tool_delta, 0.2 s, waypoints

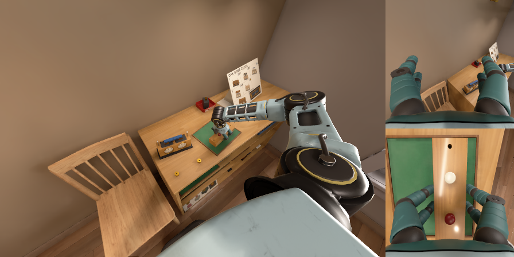R 184 620 506, 27 93 26, 70 0 -72, 50, tips 18 -33 130, 19 34 131, -19 33 131, -19 -33 131. L -375 111 132, 7 14 99, 100 1 -7, 112, tips 19 66 131, 19 -66 131, -19 -66 131, -19 66 131. Base. Head -33 48. Camera 673, 0 75 66, 100 0 0

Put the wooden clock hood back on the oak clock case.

R509492442500500500485t500514497i500478495m500477495r500522495 L500500499 B500500500
